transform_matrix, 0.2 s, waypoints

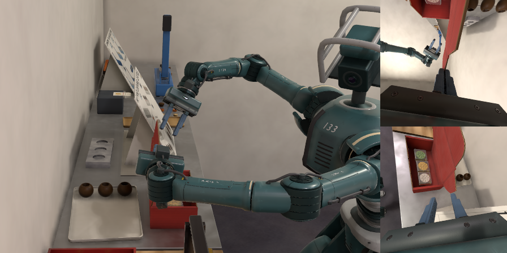R 550 -163 1057, 41 50 -76, 88 -1 47, 35. L 592 122 1104, 0 -100 0, 99 0 16, 2. Base. Camera 641 1398 1633, -9 -94 -34, -100 8 5
right matrix: -0.223 0.883 0.413 0.550 0.867 -0.014 0.499 -0.163 0.446 0.469 -0.762 1.057; gripper: 0.035
left matrix: 0.165 0.986 0.003 0.592 -0.004 0.004 -1.000 0.122 -0.986 0.165 0.005 1.104; gripper: 0.002
base: 0.000 0.000 0.000

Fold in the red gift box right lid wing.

right matrix: -0.223 0.883 0.413 0.550 0.867 -0.014 0.498 -0.163 0.446 0.469 -0.762 1.057
left matrix: 0.469 0.883 0.001 0.561 -0.005 0.003 -1.000 0.122 -0.883 0.469 0.006 1.096; gripper: 0.000
